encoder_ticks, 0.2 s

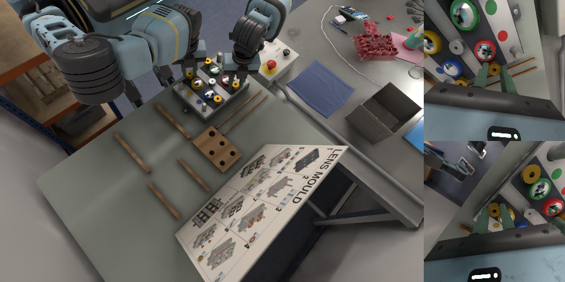R joints 139 9 -102 123 -78 71 145, 312 18 81, 1 2 -100, 57 82 3, 25. L joints 118 32 -85 111 91 -94 -142, 455 108 82, 0 -1 -100, 65 76 0, 27. Torso joints 387. Base. Camera 719 -326 712, -24 32 -92, 70 71 6
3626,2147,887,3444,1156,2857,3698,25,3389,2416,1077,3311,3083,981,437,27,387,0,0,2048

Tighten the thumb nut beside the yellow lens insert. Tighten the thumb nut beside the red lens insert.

3625,2148,887,3443,1155,2856,3694,15,3388,2416,1077,3311,3083,981,436,17,387,0,0,2048
